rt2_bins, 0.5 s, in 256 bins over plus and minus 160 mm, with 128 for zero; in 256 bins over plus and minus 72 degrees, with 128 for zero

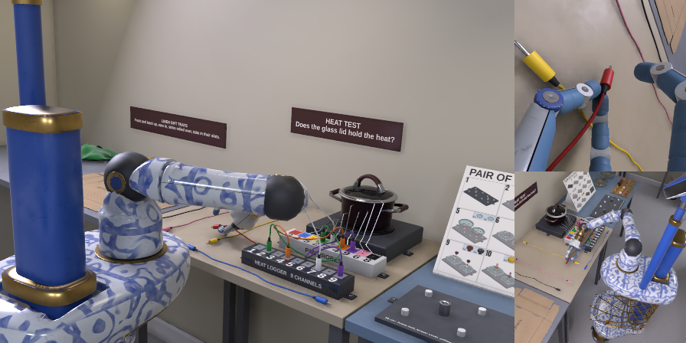R 470 20 33, 19 79 -59, 91 8 41, 27, tips 0 -8 147, 41 23 147, -8 5 147. Base. Camera -822 -814 590, 84 48 -24, 50 -87 4

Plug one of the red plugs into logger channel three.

0 128 126 129 139 125 128 208 128 128 128 128 128 128 128 128 128 128 128 128
